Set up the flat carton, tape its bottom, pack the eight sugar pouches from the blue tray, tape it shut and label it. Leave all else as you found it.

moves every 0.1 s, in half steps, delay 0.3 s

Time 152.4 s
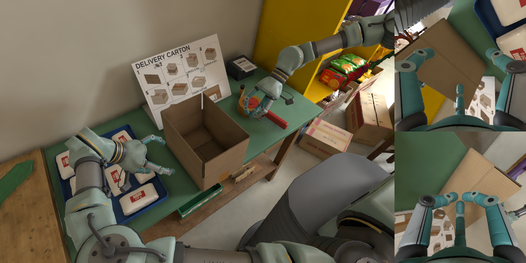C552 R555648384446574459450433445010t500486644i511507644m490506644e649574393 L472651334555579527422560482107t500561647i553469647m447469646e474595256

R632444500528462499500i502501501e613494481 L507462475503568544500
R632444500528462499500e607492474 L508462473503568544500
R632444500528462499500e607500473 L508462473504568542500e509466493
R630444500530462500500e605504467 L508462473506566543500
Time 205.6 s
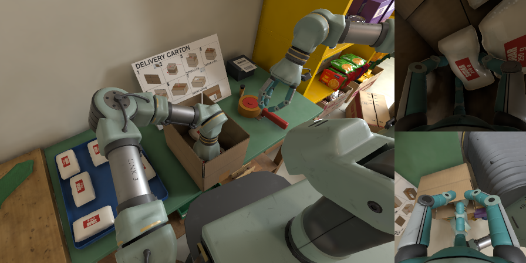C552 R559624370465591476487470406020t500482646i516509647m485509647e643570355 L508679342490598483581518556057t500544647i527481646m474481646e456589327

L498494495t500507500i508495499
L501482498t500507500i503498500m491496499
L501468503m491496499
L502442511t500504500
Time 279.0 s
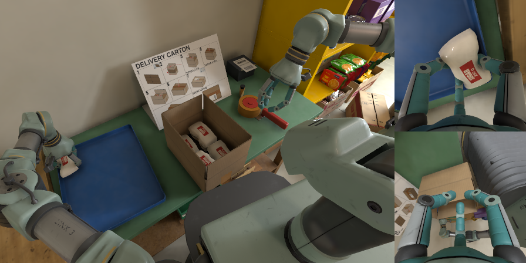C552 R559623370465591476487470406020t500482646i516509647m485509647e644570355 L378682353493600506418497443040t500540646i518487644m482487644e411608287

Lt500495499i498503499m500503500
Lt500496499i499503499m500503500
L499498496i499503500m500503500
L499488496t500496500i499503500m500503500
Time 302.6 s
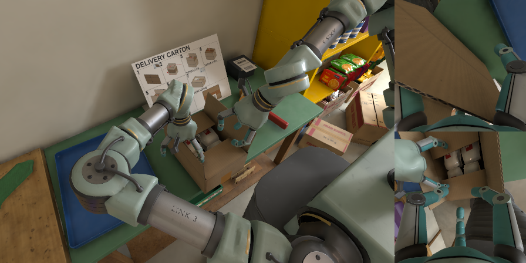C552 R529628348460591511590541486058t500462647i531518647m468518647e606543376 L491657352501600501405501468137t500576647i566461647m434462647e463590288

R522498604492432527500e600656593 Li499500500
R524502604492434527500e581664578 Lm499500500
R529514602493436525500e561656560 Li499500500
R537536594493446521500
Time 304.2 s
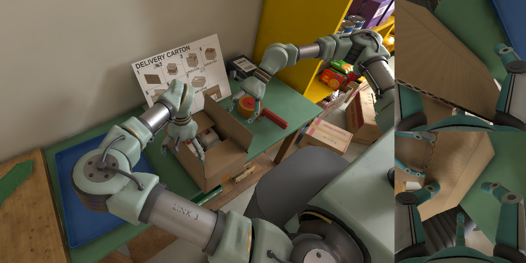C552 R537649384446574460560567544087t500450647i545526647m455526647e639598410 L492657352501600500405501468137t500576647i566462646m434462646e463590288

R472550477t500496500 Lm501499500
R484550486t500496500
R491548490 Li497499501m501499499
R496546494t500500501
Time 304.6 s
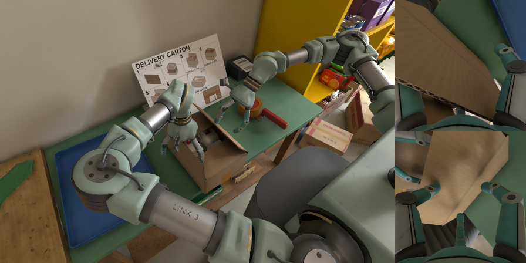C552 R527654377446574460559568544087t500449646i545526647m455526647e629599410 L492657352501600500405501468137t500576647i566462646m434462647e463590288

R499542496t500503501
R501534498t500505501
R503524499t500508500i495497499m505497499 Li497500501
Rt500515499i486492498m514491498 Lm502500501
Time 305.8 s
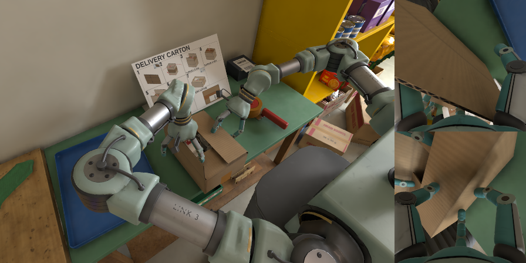C552 R526664376446574460559567544068t500448646i530521645m470521645e625605410 L492657352501600501405501468137t500576647i566462647m434462646e463590288

R504506495t500499501i509504501m491504501 L514422484500486500500t500496500i490506500m511507500
Rt500499500i504502500 L520432475500482500500t500496500i490506500m511507500
Ri502501500 L525446466500480500500t500495500i490506500m511506500
L528462457500478500500t500493500i490506500m511506500
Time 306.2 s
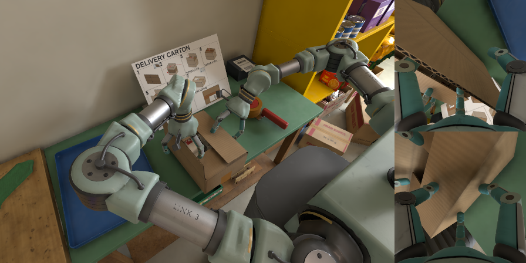C552 R525665376445574460559568544085t500446646i542525646m458524646e626606410 L492652352500600500407500464112t500564647i556468647m445468646e464587287

L533472450500476500500t500491500i490506500m511506500
Rt500501501 L535478444500476500500t500491500i490506500m510506500
L534482446500476500500t500491500i490506500m509505500
L529484455500480500500t500489500i495502500m504502500
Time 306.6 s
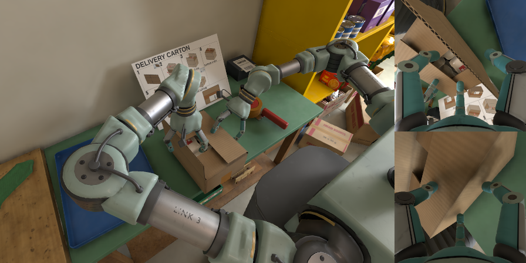C552 R526665376445573460559568544092t500445646i547527647m453527647e626606410 L496643348500600500411500455087t500558647i543475647m459476646e464582284

L523488470t500488500i495502500m503502500
Rt500501501 L516492485498492499500t500488500i496502500m502501500
L516496497t500497499i493504499m506504499
L526500511t500490497i483510495m516509495e510494527
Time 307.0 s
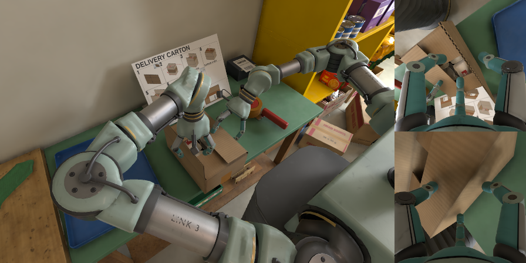C552 R526665376445573460559568544092t500445647i547527647m453527647e626606410 L501640340499600501417500444063t500545647i532481647m469482646e463581280

Rt500502500 L539506522t500495499i496503499m504502499
L551510531t500489498i492505497m507504497
L556516535t500501502i509495503m491495503
L556524535
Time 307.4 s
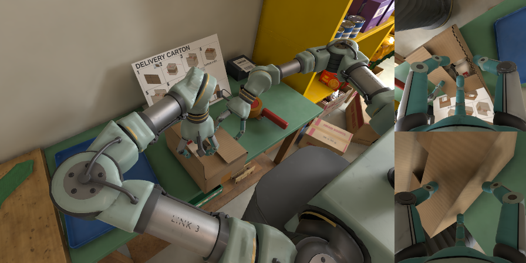C552 R526665376445573460559568543092t500446647i547527647m453527647e626606410 L504639338500600500419500441043t500535646i524486645m477487645e464580281

L552534531i508495502
R501504496 L547544528
L541550523t500497499
Rt500501500 L534552517t500496499
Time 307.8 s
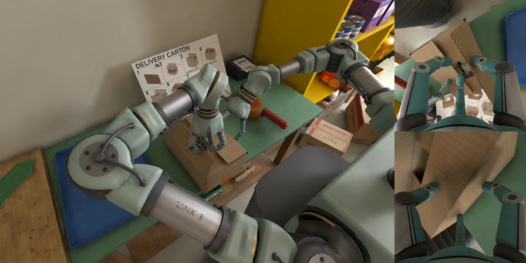C552 R526665376445573460559568544092t500446647i547527647m453527647e626606410 L511641343499600499419499441047t500535647i525486646m475485646e467580289

L526552511
L519548507
L514542503t500496500
L510538501
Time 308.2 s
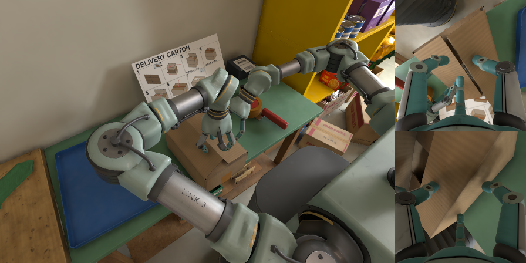C552 R526665376445573460559568544092t500446647i547527647m453527647e626606410 L517647348499600499419499441051t500535647i528483647m472484647e469583298

L508534501
L506526500t500496499
Rt500501501
Lm500498500
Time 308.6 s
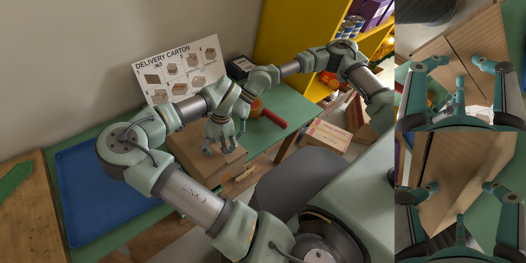C552 R526665376445573460559568544092t500446646i547527647m453527647e626606410 L520654349499600499419499441050t500534647i528484646m472484647e470588301

Li501499501
Li501498501m500497501
Lm500496501
R509494503t500498500i502501500m498501500 Li502497501
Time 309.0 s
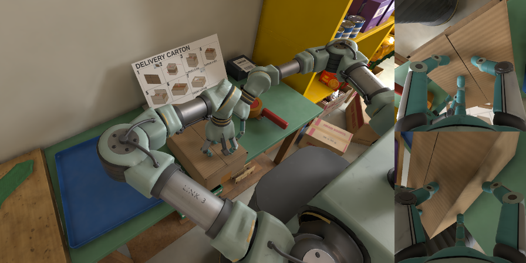C552 R526665375446574460560567544092t500447647i547527647m453527647e625606410 L520656349499600500419499441048t500532646i528485646m471486646e470589302

R538476524 Li502497502
R572456549t500497500 Lt500499500m500495502
R597442567504500495500 Li502497502
R611440569508500490500t500500499 L503510499
R615448564516498478500 L503510499500502500500m499495501
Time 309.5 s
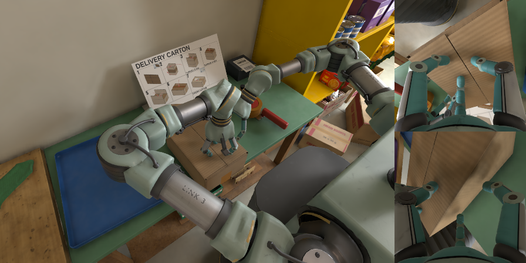C552 R528664377446574460560567544095t500445647i548528647m452528647e627606410 L520656349500600500420500441048t500532646i528485646m472485646e470589301

R617456559524496468500e560422485 Li503496501m499494501
R616464556529494461500e545414482 Lt500500501
R615466554532494458500 Li503495501m499494501
R617468554533494456500
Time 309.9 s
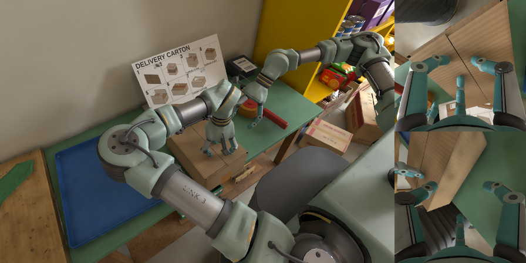C552 R545656388451579464564561547096t500444646i548528647m452528647e642600410 L520656349500600500420500441048t500532646i528485646m472485646e470589301

R617468554533494456500 Lt500501500i503495502
R617468552533494456500 Li504495502m498496501
R613470551533494456500
R606482548532496458500 Lt500501500
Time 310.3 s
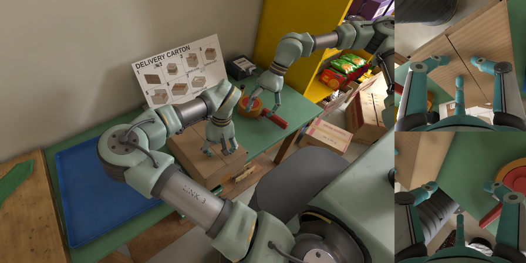C552 R565651398472594479573535559096t500444646i548528647m452528647e651585406 L520656349499600500419500441049t500532647i528484646m472483646e470589301

R593502544530496464500
R566534530520496473500
R540560519 Lt500502500m497496501
R516566508e490522511 Lm497496502
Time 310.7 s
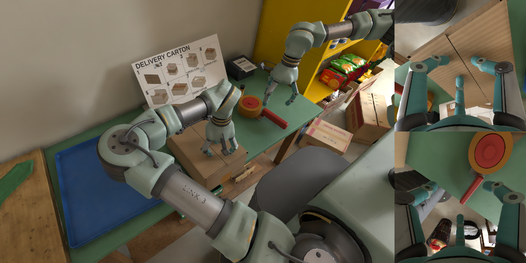C552 R581648405491599493576512564096t500444646i548528647m452528647e655578403 L520656349500600500419500441049t500532646i528484646m472483646e470589301

R506554502 Lt500502501i505494502m497497502
R503532499
hold
Lm496496502
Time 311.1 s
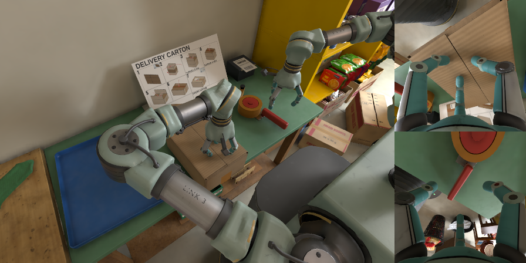C552 R588656409500600499576501565096t500444646i548528647m452528647e656578403 L520656349500600500419500441049t500533646i528484646m472483646e470589301

hold
Li505495502
Lm496496501
Lm495496501
hold
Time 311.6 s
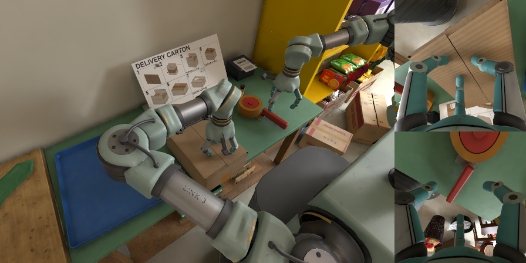C552 R588659409500600500575500566096t500444646i548528647m452528647e655579404 L520656349500600500419500441050t500533647i528483647m472483647e470589301

R497498497 Lm495497501
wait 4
R497520497500502500500t500504501i497498500m503498500 Li506495502
R495544496t500506500i492496500m507496500
R493564495t500502500i498499500m502499500 Lt500502501
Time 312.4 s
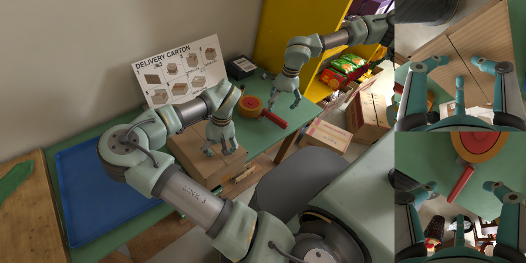C552 R587659409500600500575500566096t500444646i548528647m452528647e655579404 L520656349500600500419500441050t500533647i528483647m471483647e470589301

R494570498502502501500t500506499i492495499m508495499 Lm496498502
R496570499t500499500i501501500m499501500
R499568497i502501500
R501564498 Lm496498501
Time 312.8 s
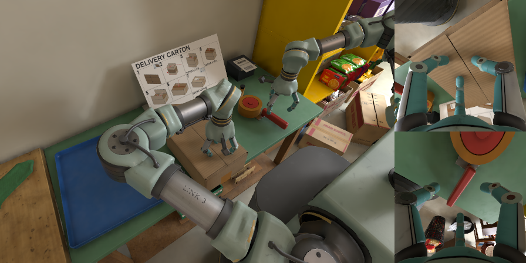C552 R587664408500600499576500565086t500449647i544525647m456525647e653582405 L520656350500600500419500441050t500533647i528483647m471483647e470589301

R501560498500500500500 Lm496498501
R501550498
R501540498
R499524497 Lt500501500
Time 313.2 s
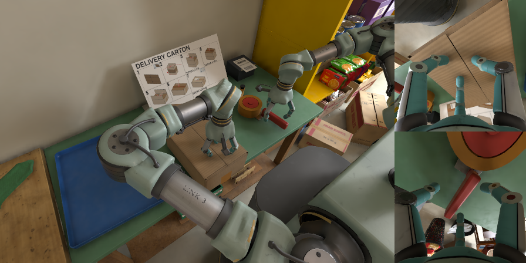C552 R586675408500600500576500565087t500448647i544526647m455526647e651588407 L520656350500600500419500441050t500533647i528483647m471483647e470589301

Lm496499501
hold
hold
Li506496502
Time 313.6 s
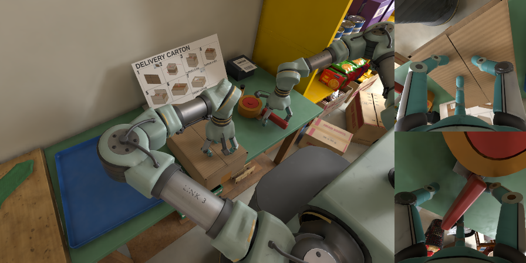C552 R587683408500600500576500565088t500448647i545526647m455526647e650592408 L520656350500600500419500441051t500533647i528483647m471483647e470589301

R501498498
Rt500511500i498499500m496502500
Rt500514502
Rt500512502
Rt500521496
Rt500526491
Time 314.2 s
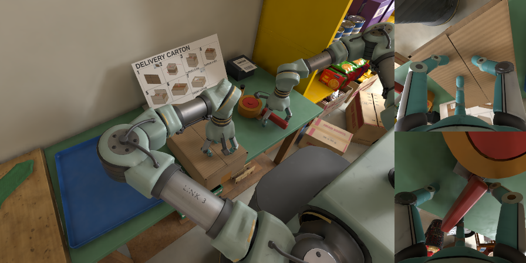C552 R586683408500600500576500565086t500451647i544526647m454527647e650593409 L520656350500600500419500441051t500533647i528483647m471483647e470589301

Rt500525489
Rt500521488
Rt500518489
Rt500516489i499499500
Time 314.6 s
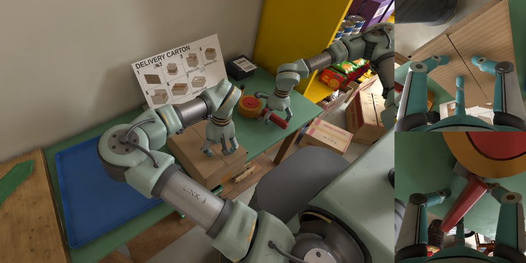C552 R586683408500600500576500565070t500477644i543525647m452528647e650593409 L520656350500600500419500441051t500533647i528483647m471483647e470589301

Rt500515490i498496500 Lt500500501i506496501
Ri498492500m500494499 Lt500500501
Ri497488500m500489499 Lt500499500
Ri496485500m501486499 Lt500500499
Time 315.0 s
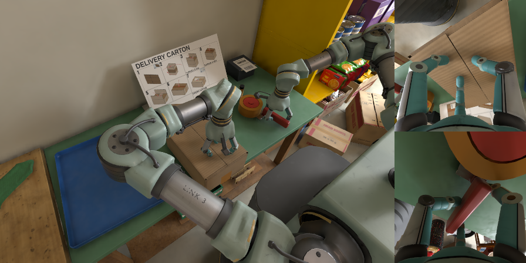C552 R586683408500600500576500565060t500496635i543528646m451531647e650593409 L520656350500600500419500441051t500533647i529483647m471483647e470589301

Ri494483499m503485499
Li505497502
Rt500506499i496495500m503495501 Lt500499500i502499501m499501500
Rt500510499i489490499m510490501 Lt500496500i495503499m505504499
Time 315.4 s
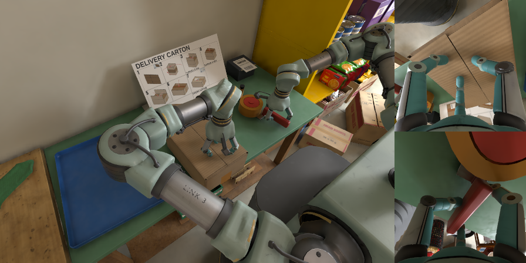C552 R586683408500600501576500565059t500497635i543527647m451531646e650593409 L520656350500600500419500441051t500533646i530483646m471483647e470589301

Lt500492498i490506497m511506497
Lt500490497i487508496m513508495
Lt500493499i491505498m508504498
Ri491489499m507488500 Lt500499500i499501500m499500500
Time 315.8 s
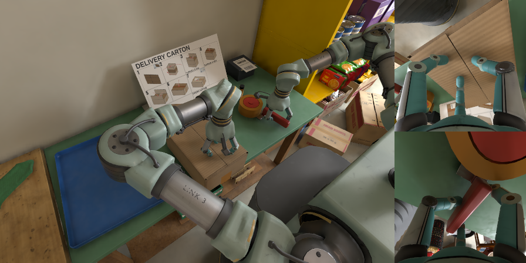C552 R586683408500600500576500565058t500497638i542528647m452531647e650593409 L520656350500600500419500441049t500532646i529483646m473484646e470589301

L501506498t500502501i504498502m495497502
Lt500504501i505497502m494496502
Lt500504502i506496503m494496503
Lt500505502i506496503m494496503
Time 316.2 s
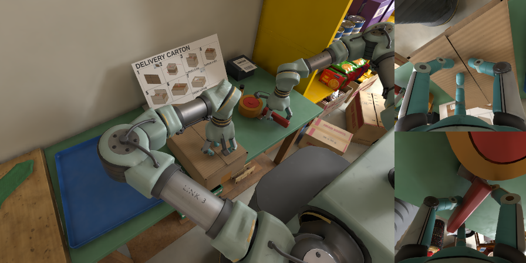C552 R586683408500600500576500565057t500497639i541528647m453532647e650593409 L520656349500600500419499441030t500526644i519489643m482490643e470590302

hold
Li506497502m494497502
Lt500505502
hold
Li505497502m495497502
Rt500502501i498494499m503494499
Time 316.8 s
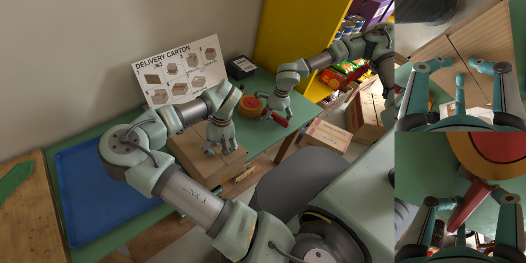C552 R586683408499600500576500565057t500497639i541528647m453532647e650593408 L520656349500600500419500441036t500527645i522487645m478487645e470590302

Rt500513495i489486498m507488499 Li505497502
hold
Ri489487499m507489500
hold
Ri490487498
hold
Lm495497502
hold
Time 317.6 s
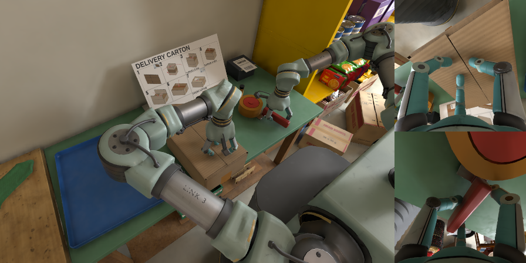C552 R586683408499600500576500565056t500497641i541528647m453532647e650593408 L520656349500600500419500441038t500527645i523487645m477487645e470590302

hold
Rt500508496i491489498m507489499
Rt500513491i490487498m508487499
hold
hold
Rt500513492
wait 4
R500474500484502498500
R497448501469502497500
R493426502455504501500
R489418500452504504500
R487418502450506510500
R487422502449508512500
R483426505450510514500
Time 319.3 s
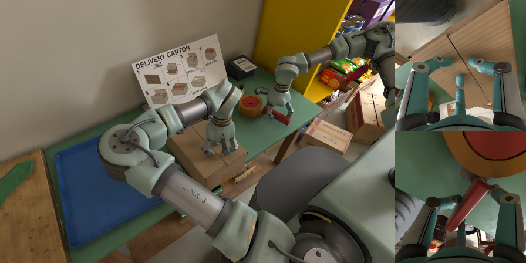C552 R586678408501599489577507564057t500496643i540528647m453531647e650591408 L521656350500600500419500441038t500528645i523487645m477487645e470590302

R483432505450512514500
R481436506452514515500
R481440506452514515500
R478442507453516517500
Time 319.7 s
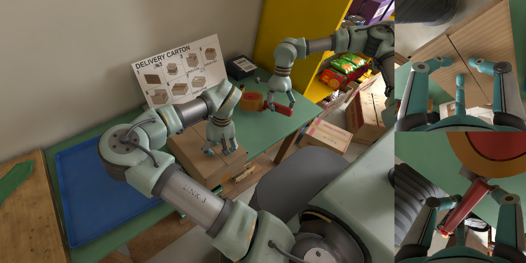C552 R584666408495593463578527556057t500496643i540529647m453530647e651591408 L521656350500600500419500441038t500528645i523487645m477487645e470590302

R478444509455518518500
R476446508457520519500
R478446509457520519500e483524507
R478450507462520518500e485518505
